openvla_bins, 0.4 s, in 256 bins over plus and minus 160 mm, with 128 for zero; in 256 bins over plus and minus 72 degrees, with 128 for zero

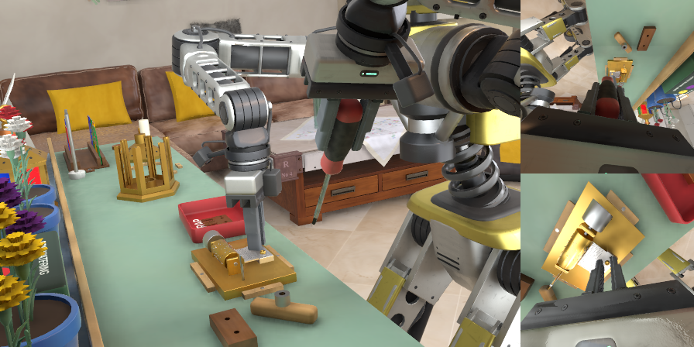R -6 105 931, 9 96 27, 27 -28 92, 13. L 90 -41 664, -13 70 71, -98 1 -18, 29. Base. Camera 388, -9 -96 -27

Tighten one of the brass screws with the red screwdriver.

128 128 129 121 47 105 29 128 128 128 128 128 128 44 128 128 128
